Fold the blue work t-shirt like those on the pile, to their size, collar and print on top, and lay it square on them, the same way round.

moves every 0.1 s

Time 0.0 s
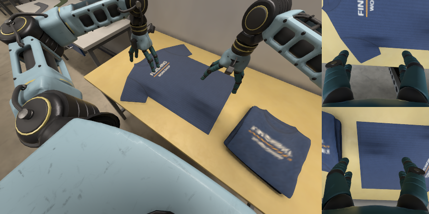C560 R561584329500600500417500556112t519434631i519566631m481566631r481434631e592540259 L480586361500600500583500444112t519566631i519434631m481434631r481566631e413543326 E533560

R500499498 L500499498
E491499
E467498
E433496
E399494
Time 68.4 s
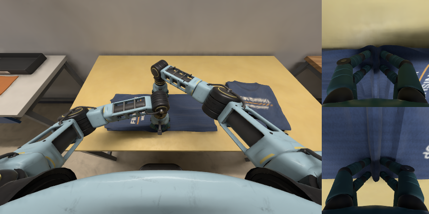C557 R499639358500600500400500500017t519483630i519517630m481518631r481483630e549575302 L499639310500600500400500502017t518517630i519484630m481483630r481517630e425591292 E500557

Rt500509497i500485495m500483494r500516494 Lt500489496i500517493m500517493r500483493
R501502499t500515494i500477490m500476488r500524489 Lt500489496i500516493m500517493r500483493
R500502499t500519491i500473485m500473484r500527484 Lt500487494i500519490m500521490r500479490
Rt500519491i500474484m500473483r500527484 Lt500485493i500522488m500524487r500476487
R500502499t500521489i500470480m500469479r500530480 Lt500480489i500529481m500531480r500469480
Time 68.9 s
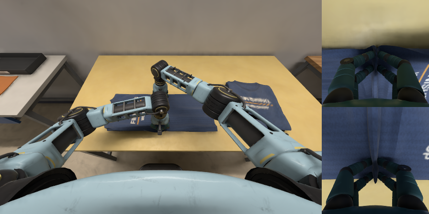C557 R499640358500600500400500500004t519489628i519509628m481509628r481491628e549575301 L499639309500600500400500502002t518511628i519493628m481491628r481510628e425591291 E500557

Ri500471481m500470480
Rr500529481 L500503499
R500503499t500520490i500472482m500471481r500529482 Lt501481490i500527482m500529481r500471481
Rt500519490r500528482 Li500527483m500529482r500471482
Rt500522488i500469479m500468478r500532479 Lt500479488i500530479m500532478r500468478
Rt500524487i500467476m500465475r500534476 Lt500477486i500532476m500534475r500465475
Rt500524486i500466475m500465474r500534475 Lt500476486i500533475m500535474r500465474
R500502499r500534474 L500502500
hold
hold
R500503499 L500503499
hold
L500502499
hold
hold
R500502499 L500503499
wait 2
R500501499 L500501499
R500496499e499494499 L500496499e500494499
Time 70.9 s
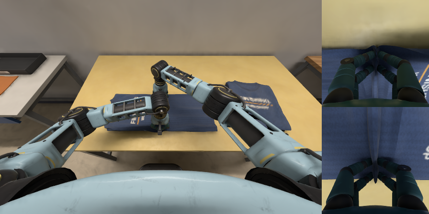C557 R499640358500600500400500500004t519489628i519509628m481509629r481491628e549575301 L499639309500600500400500502002t518511628i519493627m481491628r481510628e425591291 E500557

R500488499e499486499 L500488500e500486499
R500478499e499477500 L500479499e500477500
R500469499e500472500 L500470499e500472501
R500465499e500471501 L500466498e500471501
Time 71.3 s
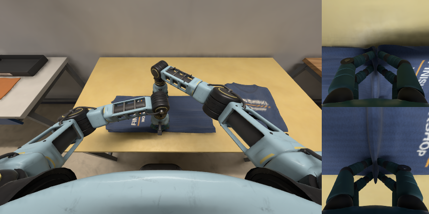C557 R499640358500600500400500500004t519489628i519509628m481509629r481491628e550575301 L499639309500600500400500503002t518511628i519493627m481491628r481510628e425591291 E500557

R501469499e499472500 L500469499e500472501
R501472499e499473500 L500472499e500473500
R501474499e498473500 L500474500e500473500
R500474499e498473500 L500474499e500473500
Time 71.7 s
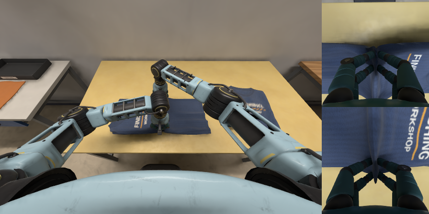C557 R499639358500600500400500500004t519489628i519509628m481509629r481491628e550575301 L498638309500600500400500503002t518511628i519493627m481491628r481510628e425590291 E500557

R500474498e498474500 L500474499e500474500
R500473498e498474500 L500474499e501474500
R501473498e498474500 L500474499e501474500
R501473499e498473500 L501474499e501473500
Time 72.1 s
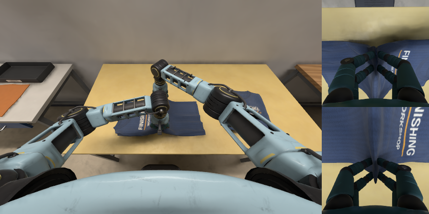C557 R499639358500600500400500500004t519489628i519509628m481509629r481491628e550574301 L498638309500600500400500503002t518511628i519493627m481491628r481510628e425589291 E500557

R501475499e498473500 L501475499e500474500
R500479499e496475499 L500479499e500476499
R500486498e496482499 L500486499e500482498
hold
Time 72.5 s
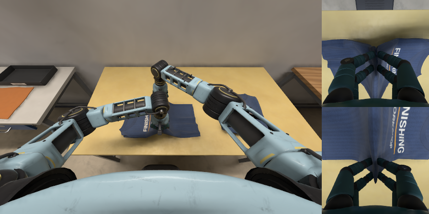C557 R499640358500600500400500500004t519489628i519509628m481509629r481491628e550575301 L498639309500600500400500502002t518511628i519493627m481491628r481510628e425591291 E500557

hold
hold
hold
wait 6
R501498499 L500498499
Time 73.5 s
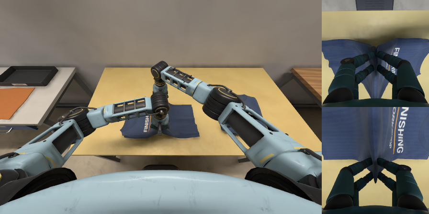C557 R499640357500600500400500500004t519489628i519509628m481509629r481491628e550575301 L499640309500600500400500503002t518511628i519493627m481491628r481510628e425591291 E500557

R501493499e498494500 L500493499e500494500
R500485499e498486500 L500486499e500486500
R500477499e498478500 L500477499e500478501
R500469498e499473501 L500470498e500474501
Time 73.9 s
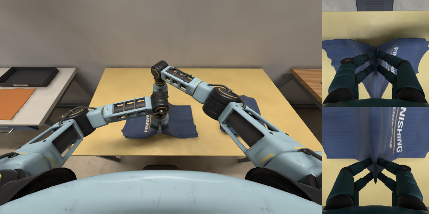C557 R499640358500600500400500500004t519489628i519509628m481509629r481491628e550574301 L498639309500600500400500503002t518511628i519493627m481491628r481510628e425590291 E500557

R501468498e500472501 L500468498e501472501
R501469498e499472500 L501470499e501472501
R501472499e498472500 L501472499e501472501
R500473499e498473500 L500473499e501473500
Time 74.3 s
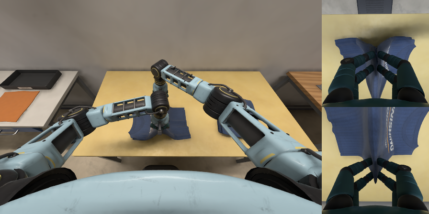C557 R499639358500600500400500500004t519489628i519509628m481509629r481491628e550575301 L499638309500600500400500503002t518511628i519493627m481491628r481510628e425590291 E500557

R500473499e498473500 L500473499e500474500
R500473498e498474500 L500474499e500474500
R501473498e498474500 L500474499e500474500
R501474498e498474500 L500474499e500474500
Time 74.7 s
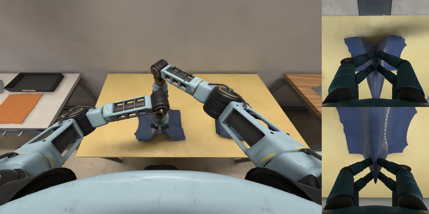C557 R499638358500600500400500500004t519489628i519509628m481509629r481491628e550575301 L499638309500600500400500503002t518511628i519493627m481491628r481510628e425590291 E500557

R501474498e498474500 L500474499e500474500
R501474498e498474500 L500475499e500474500
R500477499e497475499 L500478499e500475499
R500483499e495479499 L500484499e500479499
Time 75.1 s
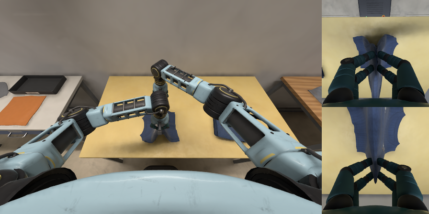C557 R499639358500600500400500500004t519489628i519509628m481509629r481491628e550575301 L498638309500600500400500502002t518511628i519493627m481491628r481510628e425591291 E500557

Re495487498
hold
R501499498
hold
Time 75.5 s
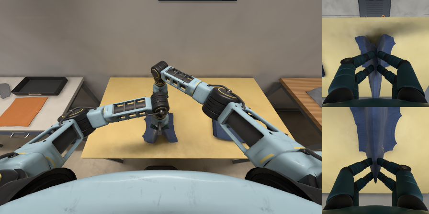C557 R499641358500600500400500500004t519489628i519509628m481509629r481491628e549575301 L498640309500600500400500502002t518511628i519493627m481491628r481510628e425591291 E500557

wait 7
L501499498
hold
R500497499
R500496499 L501498498
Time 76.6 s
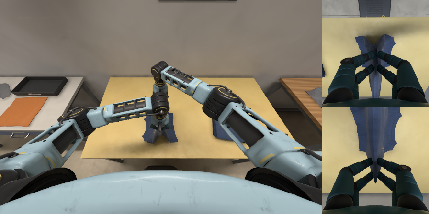C557 R499640358500600500400500500004t519489628i519509628m481509629r481491628e550575301 L499640309500600500400500502002t518511628i519493627m481491628r481510628e425591291 E500557

R500494499500501501500 L501496498
R500493499 L500494498
R501491499 L500491498
R501489498 L500489499
